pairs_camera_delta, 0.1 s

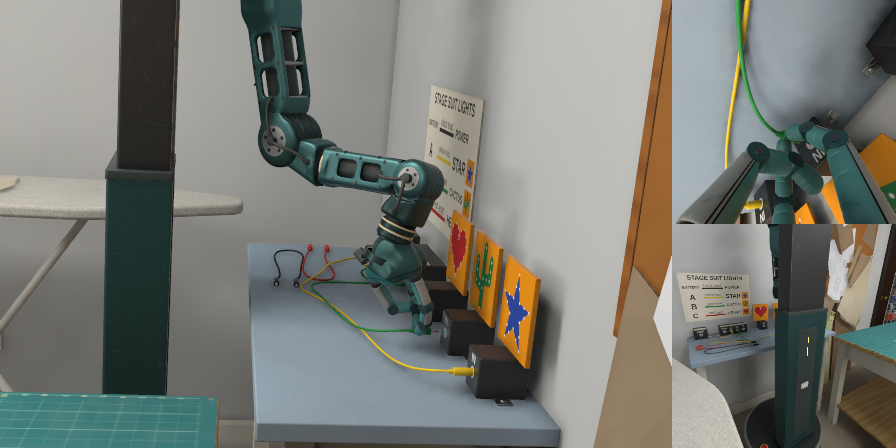R 129 169 1430, 28 93 24, 95 -30 4, 18, tips 0 28 104, 10 6 150, -10 6 150. Base. Camera 491, 7 -98 -21

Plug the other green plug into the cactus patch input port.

position x=+5 y=+1 z=-1 rotation rx=-0.1 ry=-0.1 rz=+0.5 grip=-15 thumb thumb_x=+0 thumb_y=+0 thumb_z=+0 index index_x=-16 index_y=-9 index_z=-11 middle middle_x=+16 middle_y=-9 middle_z=-11 | base forward=+0 left=+0 turn_left=+0.0
